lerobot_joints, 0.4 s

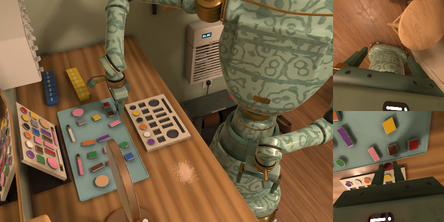R joints 66 94 -88 113 100 -74 87, 317 -491 851, 0 -1 -100, -71 -71 1, 25. L joints 17 8 -45 94 52 -118 85, 346 59 686, 0 0 -100, 0 -100 0, 110. Torso joints 321. Base. Camera 1029 -32 1651, -67 -25 -70, -36 93 1
{"right_j1.pos": 66.1, "right_j2.pos": 94.4, "right_j3.pos": -88.0, "right_j4.pos": 113.4, "right_j5.pos": 99.9, "right_j6.pos": -73.6, "right_j7.pos": 87.1, "right_grip.pos": 23, "left_j1.pos": 17.1, "left_j2.pos": 7.5, "left_j3.pos": -45.2, "left_j4.pos": 94.3, "left_j5.pos": 51.6, "left_j6.pos": -117.6, "left_j7.pos": 85.2, "left_grip.pos": 100, "t1.pos": 320.7, "forward.pos": 0.0, "left.pos": 0.0, "turn_left.pos": 0.0}

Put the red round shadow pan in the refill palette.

{"right_j1.pos": 62.0, "right_j2.pos": 100.2, "right_j3.pos": -91.4, "right_j4.pos": 123.5, "right_j5.pos": 91.7, "right_j6.pos": -66.9, "right_j7.pos": 91.4, "right_grip.pos": 20, "left_j1.pos": 17.1, "left_j2.pos": 7.5, "left_j3.pos": -45.2, "left_j4.pos": 94.3, "left_j5.pos": 51.6, "left_j6.pos": -117.7, "left_j7.pos": 85.2, "left_grip.pos": 100, "t1.pos": 320.7, "forward.pos": 0.0, "left.pos": 0.0, "turn_left.pos": 0.0}
